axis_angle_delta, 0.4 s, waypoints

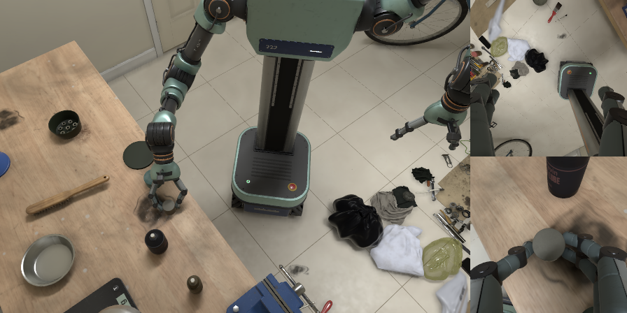R 592 -337 906, 63 13 -77, 20 -98 0, 33, tips 0 -26 145, 12 25 147, -12 25 147. L 411 362 1158, 0 0 -100, 0 -100 0, 126, tips 0 75 145, 12 -74 147, -12 -74 147. Camera 1001 -66 1948, -51 -7 -86, -14 99 0

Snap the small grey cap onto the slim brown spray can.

right position: 0.5 0.3 2.9; rotation: 1.00 -0.06 0.08 0.5; gripper: 1.8; thumb: 0.0 0.5 -0.1; index: 0.0 -0.5 -0.1; middle: 0.0 -0.4 -0.1
left position: 0.0 0.0 0.0; rotation: 0.02 -1.00 0.02 0.1
